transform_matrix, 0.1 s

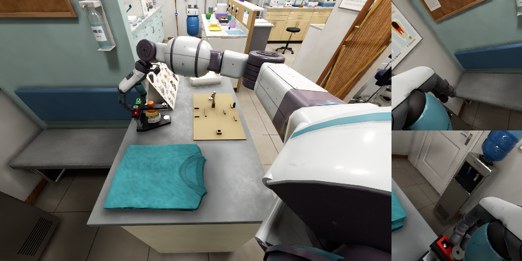R 784 -294 141, 1 1 -100, 39 92 2, 34, tips 21 31 153, 33 85 155, 9 85 155. L 721 175 466, 1 0 -100, -100 0 -1, 119, tips 22 14 152, 30 -130 154, 6 -130 154. Base. Head -47 45. Camera 168 -59 571, 48 -51 -71, -73 -68 0
right matrix: -0.921 0.391 0.007 0.784 0.391 0.920 0.015 -0.294 -0.001 0.016 -1.000 0.141; gripper: 0.034; thumb: 0.021 0.031 0.153; index: 0.033 0.085 0.155; middle: 0.009 0.085 0.155
left matrix: -0.001 -1.000 0.005 0.721 -1.000 0.001 -0.001 0.175 0.001 -0.005 -1.000 0.466; gripper: 0.119; thumb: 0.022 0.014 0.152; index: 0.030 -0.130 0.154; middle: 0.006 -0.130 0.154
base: 0.000 0.000 0.000
head: -0.818 0.794

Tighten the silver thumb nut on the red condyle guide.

right matrix: -0.921 0.390 0.017 0.785 0.391 0.920 0.036 -0.292 -0.001 0.040 -0.999 0.140; gripper: 0.033; index: 0.033 0.084 0.154
left matrix: -0.001 -1.000 0.005 0.721 -1.000 0.001 0.000 0.175 0.000 -0.005 -1.000 0.466
